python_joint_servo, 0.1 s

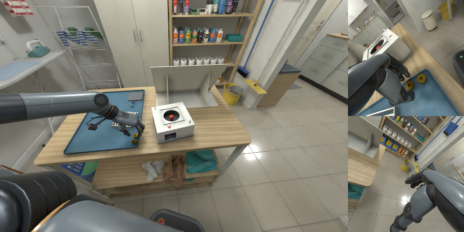R joints 7 81 52 103 -94 112 -172, 380 -418 372, 1 0 -100, 100 0 1, 96, tips 17 -13 122, 29 106 123, 6 107 125, -18 107 121. L joints 111 113 -129 130 124 -41 -55, 414 302 38, 0 0 -100, -38 93 0, 34, tips 17 -21 123, 26 -72 124, 6 -72 124, -13 -40 67. Torso joints 594. Base. Head 15 45. Camera 129 20 511, 68 18 -71, 25 -97 0
right.servo_j([0.119, 1.413, 0.902, 1.806, -1.644, 1.947, -3.005])
right.gripper.move(0.096)
right.move_thumb(0.017, -0.013, 0.122)
right.move_index(0.029, 0.106, 0.123)
right.move_middle(0.006, 0.107, 0.125)
right.move_ring(-0.018, 0.107, 0.121)
left.servo_j([1.940, 1.975, -2.259, 2.275, 2.157, -0.714, -0.966])
left.gripper.move(0.034)
left.move_thumb(0.017, -0.021, 0.123)
left.move_index(0.026, -0.072, 0.124)
left.move_middle(0.006, -0.072, 0.124)
left.move_ring(-0.013, -0.040, 0.067)
torso.move(0.594)
base.move(0.000, 0.000, 0.000)
head.move(0.254, 0.790)

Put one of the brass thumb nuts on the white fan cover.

right.move_index(0.029, 0.106, 0.124)
left.servo_j([1.932, 1.961, -2.265, 2.265, 2.170, -0.704, -0.991])
